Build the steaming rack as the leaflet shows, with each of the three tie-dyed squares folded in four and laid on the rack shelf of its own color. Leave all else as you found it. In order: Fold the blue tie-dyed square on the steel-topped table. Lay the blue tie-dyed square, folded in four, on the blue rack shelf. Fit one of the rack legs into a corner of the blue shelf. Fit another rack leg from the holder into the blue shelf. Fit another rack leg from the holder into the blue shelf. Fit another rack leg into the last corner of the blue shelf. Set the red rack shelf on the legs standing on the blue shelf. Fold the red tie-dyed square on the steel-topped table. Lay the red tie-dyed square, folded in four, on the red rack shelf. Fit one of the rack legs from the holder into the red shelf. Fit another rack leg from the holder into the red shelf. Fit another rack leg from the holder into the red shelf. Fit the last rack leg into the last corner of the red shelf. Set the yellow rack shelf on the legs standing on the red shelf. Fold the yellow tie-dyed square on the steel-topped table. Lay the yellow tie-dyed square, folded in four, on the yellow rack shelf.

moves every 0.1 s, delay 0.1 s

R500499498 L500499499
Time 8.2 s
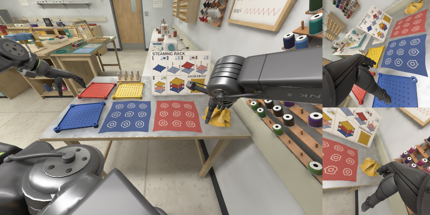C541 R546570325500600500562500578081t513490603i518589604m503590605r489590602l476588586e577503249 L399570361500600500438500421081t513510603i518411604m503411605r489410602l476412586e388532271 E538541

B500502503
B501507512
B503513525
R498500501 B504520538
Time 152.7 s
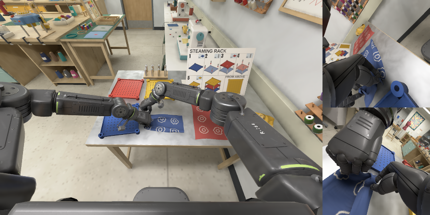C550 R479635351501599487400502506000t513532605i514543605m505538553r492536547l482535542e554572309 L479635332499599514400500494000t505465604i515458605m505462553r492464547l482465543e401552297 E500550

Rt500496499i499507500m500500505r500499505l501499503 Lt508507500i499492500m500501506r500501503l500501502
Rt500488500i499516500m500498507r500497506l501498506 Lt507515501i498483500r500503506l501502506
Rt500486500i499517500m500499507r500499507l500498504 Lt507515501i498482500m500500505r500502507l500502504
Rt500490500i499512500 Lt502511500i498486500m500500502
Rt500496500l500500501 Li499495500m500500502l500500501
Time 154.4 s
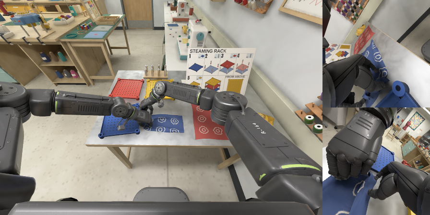C550 R479633351501599488400502506017t513519605i513560605m505536562r492534555l482533550e555571309 L479633332499599514400500495017t513481605i512440605m505464562r492466555l482467550e400552296 E500550

R507474498e510484503 L506475497e500486498
R509477499e510487502 L509477497e502488501
R512483499 L512483497499501500500e504492503
R514489499 L514488497e508495506
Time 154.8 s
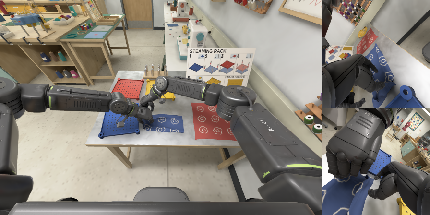C550 R481626351501599488400502506017t513519605i513560605m505536562r492534555l482533550e559566311 L481626331499599514400500495017t513481605i512440605m505464562r492466555l482467550e400547296 E500550

R517493498500501500500 L517493496498501500500e511498508
R520494498 L520495496498501500500e514498510
R524496497500502500500 L524496496498502500500e517499512
R527495497 L527495496e520498513
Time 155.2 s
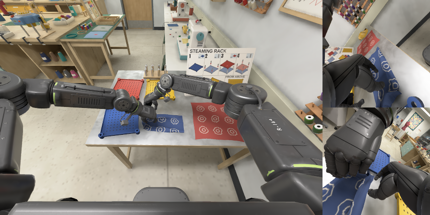C550 R486623351501599489400502507017t513519605i513560605m505536562r492534555l482533550e564564310 L487623330499599512400500496017t513481605i512440605m505464562r492466555l482467550e403546298 E500550

R530496497 L530496495498501499500e523499514
R532497497499501500500 L532497495498501499500e525499514
R536497497 L535497495498502500500
R538498496500502500500 L537498495
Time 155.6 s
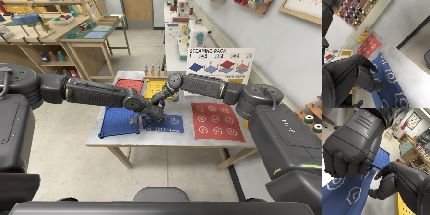C550 R496622350501599488400502508017t513519605i513560605m505536562r492534555l482533550e573563309 L497622329500600510400500498017t513481605i512440605m505464562r492466555l482467550e410545303 E500550

R538499496 L537498495499501500500
R536499496500501500500e526498489 L535498495499501499500
R529499496e520497491 L529499496499501499500
R521499497 L521499497
